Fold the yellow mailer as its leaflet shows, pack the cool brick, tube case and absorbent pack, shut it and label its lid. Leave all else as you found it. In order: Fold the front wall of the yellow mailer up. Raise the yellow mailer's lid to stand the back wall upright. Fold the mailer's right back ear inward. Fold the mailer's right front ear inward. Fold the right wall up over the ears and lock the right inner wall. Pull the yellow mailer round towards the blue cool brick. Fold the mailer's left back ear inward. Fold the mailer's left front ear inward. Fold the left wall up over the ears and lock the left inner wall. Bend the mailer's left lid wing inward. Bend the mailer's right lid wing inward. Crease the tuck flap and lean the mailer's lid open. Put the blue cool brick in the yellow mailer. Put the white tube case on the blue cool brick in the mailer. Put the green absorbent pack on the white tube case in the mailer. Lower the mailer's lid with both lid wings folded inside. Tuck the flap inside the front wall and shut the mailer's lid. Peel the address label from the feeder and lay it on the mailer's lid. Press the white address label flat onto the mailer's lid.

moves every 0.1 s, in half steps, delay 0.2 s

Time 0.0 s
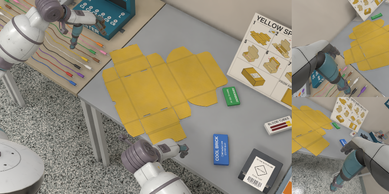C557 R515841398499600500583501556119t521486652i530630654m506630655e546803281 L441823527501600500417501445119t521513652i530370654m506370654e336828464

hold
Li499500500m500502500
Li497500500m500524498
Li494500500m500554482
Li493500499m502566454
Lm503548449
Lm502521464
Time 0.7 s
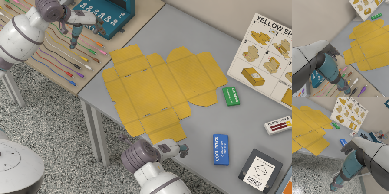C557 R515841398499600500583501556119t521486652i530630654m506630655e546803281 L441823527501600500417501445102t521514652i525371653m506412644e336828464

Lm501505485
Lm500502492
Lm500500494
Ri499500500m500498500
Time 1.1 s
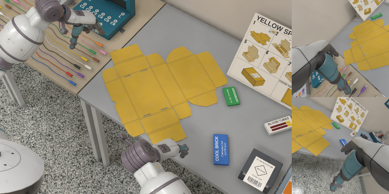C557 R515841398499600500583501556119t521486652i530630654m506630655e546803281 L441823527501600500417501445083t521514652i522374654m508446597e336828464

Ri497500500m500476498
Ri494500500m501446482
Ri493500499m502434454
Rm502452449
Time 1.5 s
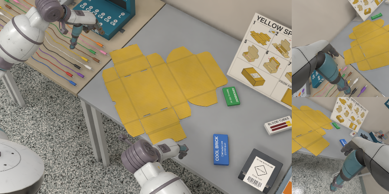C557 R515841398499600500583501556115t521486652i528629654m506615654e546803281 L441823527501600500417501445083t521514652i522374654m508446593e336828464

Rm502479463
Rm501495485
Rm500498492
Rm500500494
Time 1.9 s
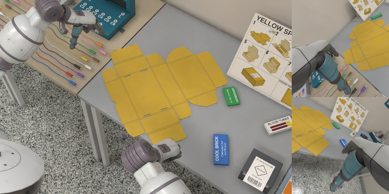C557 R515841398499600500583501556084t521486652i522626654m508555599e546803281 L441823527501600500417501445083t521514652i522374654m508446593e336828464

Rm500500496
L504498499
L512498494
L518496492
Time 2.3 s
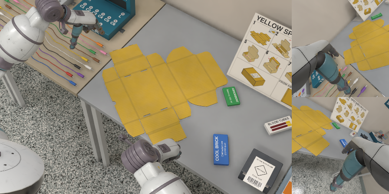C557 R514841398499600500583501556084t521486652i522625654m508554593e546803281 L442823527501600500417501445083t521514652i522374654m508446593e336828464

L525494487502502498500
L535490483e510490510
L540488478502502498500e511484515
L544486477502502498500e515482516
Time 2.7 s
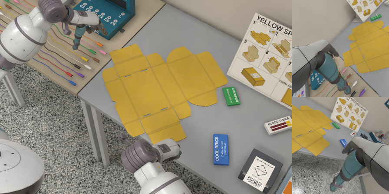C557 R515841398499600500583501556084t521486652i522625654m508554593e546803281 L447821524501600501416502445083t521514652i522374654m508446593e339827465

L551486472504502499500e519486516
L556486469505502497500e523484517
L559486464505504497500e522482519
L560482460505504497500e522476519
